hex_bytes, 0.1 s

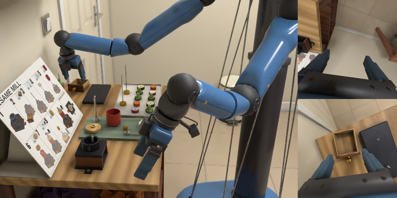R -364 655 1577, 9 95 31, 96 0 -28, 78. L -27 543 739, -46 88 -7, 5 -5 -100, 94. Base. Camera 1592, 0 44 90, 100 1 0

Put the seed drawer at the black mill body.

8067FE808800800800000800800800800800800000800800800
